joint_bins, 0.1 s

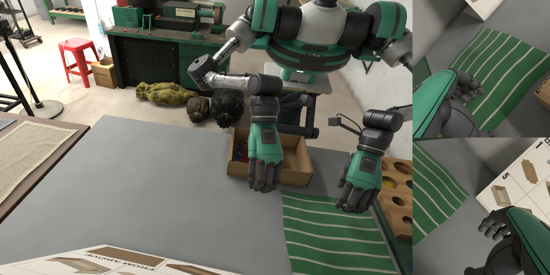R joints 60 37 -44 95 44 -78 26, 610 -160 919, 0 -1 -100, 97 23 -1, 60, tips 15 9 125, 21 85 125, 4 84 126, -13 85 122, -28 87 109. L joints 72 36 -74 98 45 -68 48, 567 70 845, -5 1 -100, -97 25 5, 60, tips 15 -9 124, 21 -84 125, 4 -84 125, -12 -85 121, -28 -87 109. Torso joints 228. Base. Camera 1012 -258 1357, -76 -10 -65, -17 98 5

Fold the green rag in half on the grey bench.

130 122 126 121 125 130 128 160 128 128 128 128 128 128 128 128 128 128 128 128 128 128 128 129 129 130 124 129 131 124 160 128 128 128 128 128 128 128 128 128 128 128 128 128 128 128 128 128 128 128
